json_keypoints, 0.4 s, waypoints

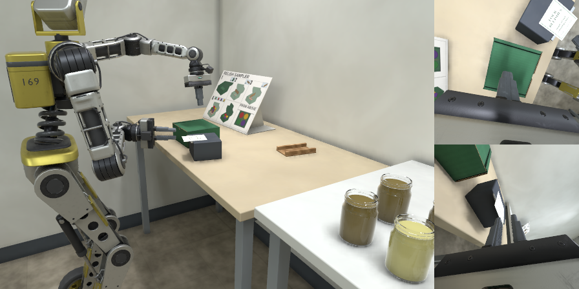R 373 -96 895, 89 -45 -4, 4 -2 100, 20. L 561 44 975, 1 -21 -98, -100 -4 0, 0. Base. Camera -40 -1206 1250, 46 83 -32, 88 -48 0
{"right": {"points": [266.3, -41.6, 900.3, 372.5, -95.6, 875.6, 373.9, -96.3, 915.3]}, "left": {"points": [560.3, 68.8, 1092.1, 550.9, 43.4, 974.7, 570.9, 44.3, 974.6]}, "base": [0.0, 0.0, 0.000]}

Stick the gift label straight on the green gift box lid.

{"right": {"points": [289.2, -53.0, 880.1, 395.3, -107.2, 856.0, 396.6, -107.9, 895.8]}, "left": {"points": [560.4, 68.9, 1092.5, 550.9, 43.4, 975.2, 571.0, 44.3, 975.1]}}
